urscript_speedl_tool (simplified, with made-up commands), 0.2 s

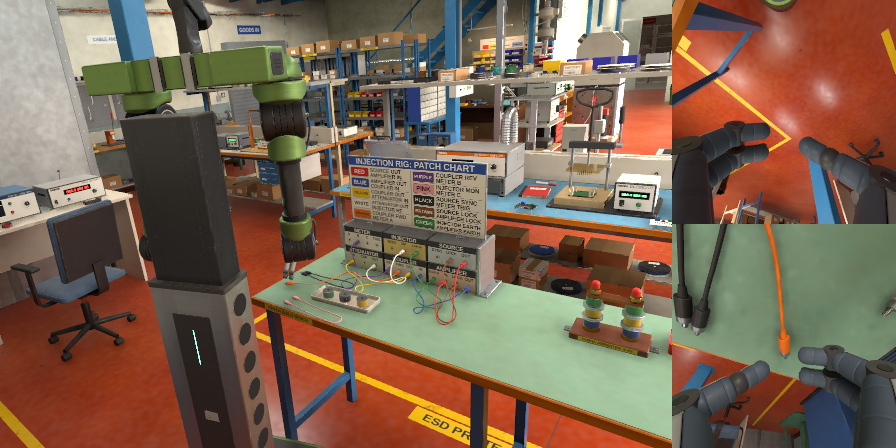R -257 797 1705, -27 96 3, -10 0 -99, 26, tips 0 -22 130, 12 21 130, -12 21 131. L -563 703 1739, -2 96 27, -100 0 -9, 27, tips 0 23 129, 12 -21 131, -12 -21 131. Base. Camera 838, -3 33 94, 100 9 0

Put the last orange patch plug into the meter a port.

right: speedl(in_tool([0.003, -0.001, 0.005, 0.00, 0.00, 0.00]), a=5)
right: rq_move(202)
right: set_thumb([0.000, 0.000, 0.000])
right: set_index([0.000, 0.000, 0.000])
right: set_middle([0.000, 0.000, 0.000])
left: speedl(in_tool([0.000, 0.000, 0.000, 0.00, 0.00, 0.00]), a=5)
left: rq_move(201)
left: set_thumb([0.000, 0.000, 0.000])
left: set_index([0.000, 0.000, 0.000])
left: set_middle([0.000, 0.000, 0.000])
set_base([0.000, 0.000, 0.00])
